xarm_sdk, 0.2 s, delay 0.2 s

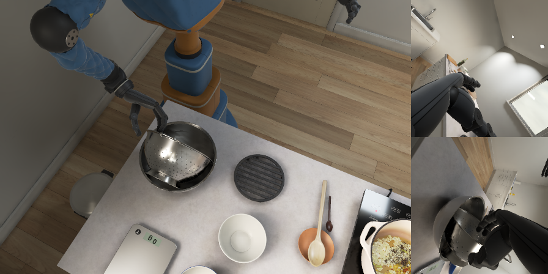R 151 -528 1106, 49 -72 -50, 71 66 -24, 49, tips 17 15 123, 27 80 125, 6 82 125, -16 80 121. L 530 34 1307, -14 -99 7, -99 14 0, 96, tips 17 13 122, 29 -106 124, 6 -107 125, -18 -107 121. Camera 559 -909 2011, -23 42 -88, 90 44 -2
right.set_servo_cartesian([150.7, -527.6, 1105.5, -154.0, 56.3, 154.6])
right.set_gripper_position(437)
right.move_thumb(17.2, 14.6, 123.3)
right.move_index(26.5, 79.6, 124.5)
right.move_middle(5.6, 81.5, 124.7)
right.move_ring(-15.5, 79.6, 121.0)
left.set_servo_cartesian([530.2, 33.8, 1306.6, 1.8, -85.7, 80.2])
left.set_gripper_position(850)
left.move_thumb(16.8, 12.6, 122.0)
left.move_index(29.1, -105.9, 123.5)
left.move_middle(5.6, -106.9, 124.6)
left.move_ring(-18.0, -107.0, 121.0)

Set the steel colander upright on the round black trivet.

right.set_servo_cartesian([159.1, -560.8, 1090.1, -154.2, 56.3, 154.4])
right.set_gripper_position(322)
right.move_thumb(17.3, 20.6, 123.4)
right.move_index(26.3, 72.5, 124.5)
right.move_middle(5.6, 73.0, 124.7)
right.move_ring(-15.3, 72.1, 121.0)
left.set_servo_cartesian([530.1, 34.4, 1306.8, 0.6, -85.6, 81.3])
